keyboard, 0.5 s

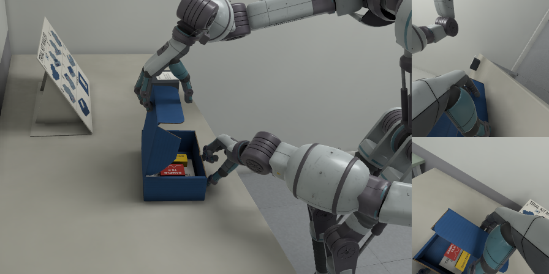R -47 538 1101, 23 97 4, -96 23 -14, 87, tips 21 4 154, 30 112 154, 6 112 155. L 78 735 1080, -56 82 15, 14 27 -95, 48, tips 21 -11 153, 21 -104 154, 9 -54 93. Base. Camera 772, 5 50 86, 99 -10 0

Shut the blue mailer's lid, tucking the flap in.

R> d34 f50 w6 j2 x1
